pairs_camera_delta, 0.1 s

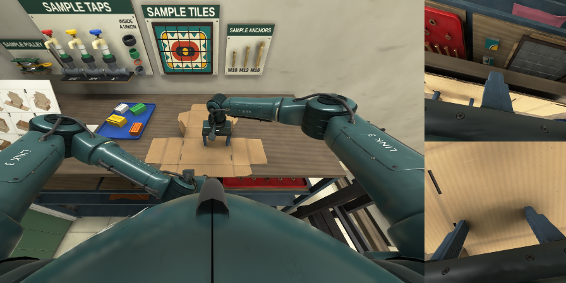R 19 8 648, 0 64 76, -100 -1 1, 90. L -71 143 531, 3 11 99, -100 1 3, 0. Base. Head 0 50. Camera 1315, 0 -65 -76

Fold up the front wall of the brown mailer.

R: position x=+0 y=+9 z=+8 rotation rx=-0.5 ry=-0.4 rz=-0.4 grip=+1 | L: position x=-1 y=-28 z=-5 rotation rx=-5.5 ry=+2.3 rz=-1.5 grip=+1 | base forward=+0 left=+0 turn_left=+0.0
